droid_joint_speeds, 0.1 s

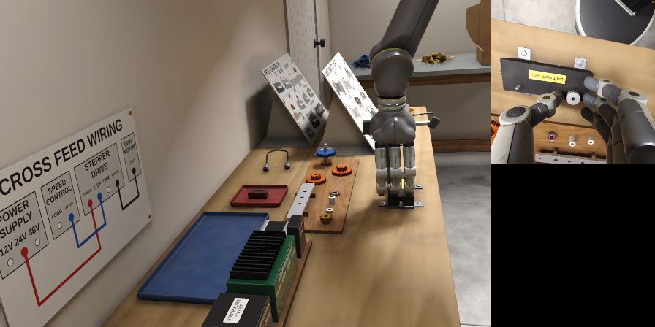R joints 40 43 34 127 -66 31 -88, 465 -70 57, 0 0 -100, -51 86 0, 33, tips 0 -29 176, 30 26 178, 0 27 178, -30 26 178. Torso joints 881. Base. Camera -36 990 520, 64 -70 -32, -76 -64 -11

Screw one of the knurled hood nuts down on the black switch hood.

[0.21, 0.10, 0.22, 0.01, -0.30, 0.16, -1.85, 0.79, 0.000, 0.000, 0.000, 0.000, 0.000, 0.000, 0.000, 0.000, 0.000, 0.000, 0.000, 0.000, 0.000, 0.000, 0.000, 0.00]
